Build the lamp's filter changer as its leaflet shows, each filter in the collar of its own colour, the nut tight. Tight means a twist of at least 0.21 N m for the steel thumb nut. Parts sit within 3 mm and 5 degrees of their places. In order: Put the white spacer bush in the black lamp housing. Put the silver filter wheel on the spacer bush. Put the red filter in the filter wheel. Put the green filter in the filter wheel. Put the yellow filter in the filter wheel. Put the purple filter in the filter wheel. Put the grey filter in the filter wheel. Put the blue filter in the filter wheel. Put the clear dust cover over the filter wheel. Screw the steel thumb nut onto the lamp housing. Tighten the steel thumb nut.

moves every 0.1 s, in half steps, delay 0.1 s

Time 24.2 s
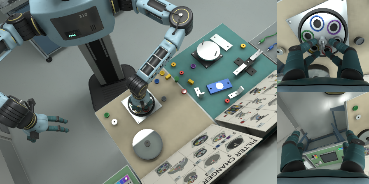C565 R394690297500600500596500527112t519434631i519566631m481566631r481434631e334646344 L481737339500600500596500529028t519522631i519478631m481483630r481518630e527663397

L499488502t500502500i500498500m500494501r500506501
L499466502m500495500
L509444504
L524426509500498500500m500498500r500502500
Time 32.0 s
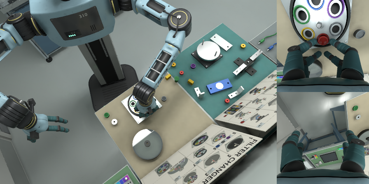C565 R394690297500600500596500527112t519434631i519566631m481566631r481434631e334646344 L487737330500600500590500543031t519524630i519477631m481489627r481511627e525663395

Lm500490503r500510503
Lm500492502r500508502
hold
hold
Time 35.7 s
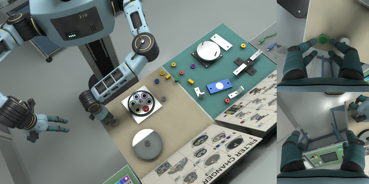C565 R394690297500600500596500527112t519434631i519566631m481566631r481434631e334646344 L433742325500600500583500444030t519523631i519477631m481477631r481523631e491668372

L501508503t500495500i500505500m500505500r500495500
Lt500496498i500505498m500505498r500495498
Lt500493497i500511496m500511496r500489496
Lt500490496i500517493m500515494r500485494
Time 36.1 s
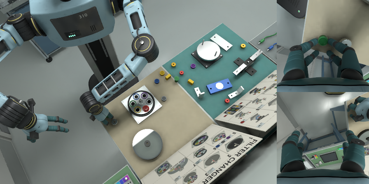C565 R394690297500600500596500527112t519434631i519566631m481566631r481434631e334646344 L433744325500600500583500444022t519519631i519481631m481483631r481517631e491669372

Lm500512495r500488495
Lt500489497i500517494m500508497r500492497
L505488504500502500500
L510472507500506500500
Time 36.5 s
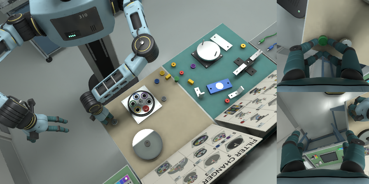C565 R394690297500600500596500527112t519434631i519566631m481566631r481434631e334646344 L433744325500600500583500444021t519518630i519482631m481494627r481506627e491669372

L526458515500520500500
L547454527500538500500
L569458538500554500500
L585466545500564500500
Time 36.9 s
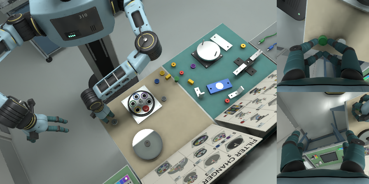C565 R394690297500600500596500527112t519434631i519566631m481566631r481434631e334646344 L436739327500600500577500436021t519518631i519481631m481494627r481506627e495666374

L594476550500568500500
L597482551501570498500
L593490551501568498500
L586496548503566499500
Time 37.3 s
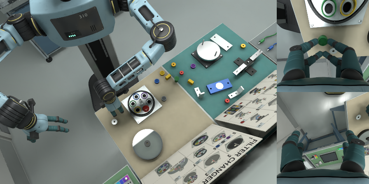C565 R394690297500600500596500527112t519434631i519566631m481566631r481434631e334646344 L451734334499600499548499412021t519518631i519481631m481494627r481506627e510663382

L568500539503556499500
L545502526503544499500e532494531
L523502516501528498500
L509502509
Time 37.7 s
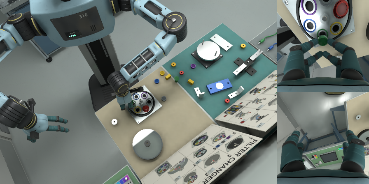C565 R394690297500600500596500527112t519434631i519566631m481566631r481434631e334646344 L464733341499600500513500401021t519518631i519481631m481494627r481506627e521661390

hold
hold
hold
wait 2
L499500502
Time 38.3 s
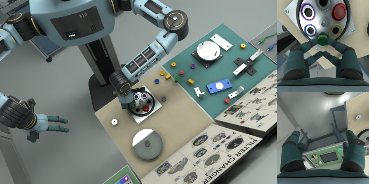C565 R394690297500600500596500527112t519434631i519566631m481566631r481434631e334646344 L465734342500600500510500400021t519518631i519481631m481494627r481506627e521661391

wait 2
L499508502
L497518501
L497522501
L499518502t500493498i500513495m500503499r500497499
